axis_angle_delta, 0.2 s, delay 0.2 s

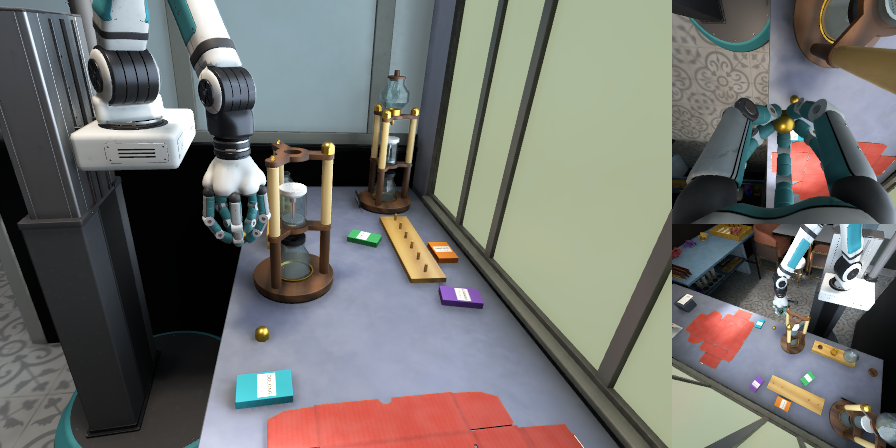R 293 -326 198, 0 0 -100, 59 -81 0, 22, tips 0 -18 146, 18 -6 146, 11 16 147, -11 15 147, -18 -6 146. Base. Camera 326 -981 531, 20 88 -43, 98 -20 4

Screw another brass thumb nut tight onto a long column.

position: 0.2 0.4 7.5; rotation: 0.02 0.01 1.00 13.1; gripper: 0.7; thumb: 0.0 1.1 -0.6; index: -1.4 0.3 -0.8; middle: -1.0 -1.5 -1.0; ring: 1.0 -1.3 -0.8; little: 1.2 0.6 -0.7
base: 0.0 0.0 0.0
